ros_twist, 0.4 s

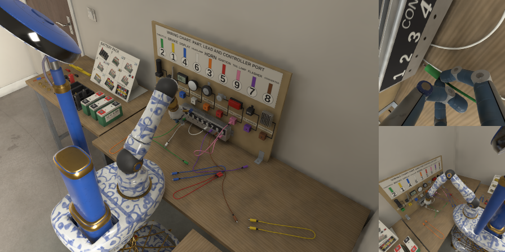R 578 190 67, 40 0 -92, -92 -2 -40, 14, tips 0 28 102, 9 1 134, -9 1 134. Base. Camera -415 -755 1236, 56 50 -66, 67 -74 1

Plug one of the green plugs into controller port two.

twist: {linear: {x: 0.016, y: 0.000, z: -0.009}, angular: {x: 0.00, y: 0.00, z: 0.00}}
gripper: {position: 0.000}
thumb: {thumb_x: 0.000, thumb_y: 0.000, thumb_z: 0.000}
index: {index_x: 0.000, index_y: 0.000, index_z: 0.000}
middle: {middle_x: 0.000, middle_y: 0.000, middle_z: 0.000}
cmd_vel: {linear: {x: 0.000, y: 0.000}, angular: {z: 0.000}}
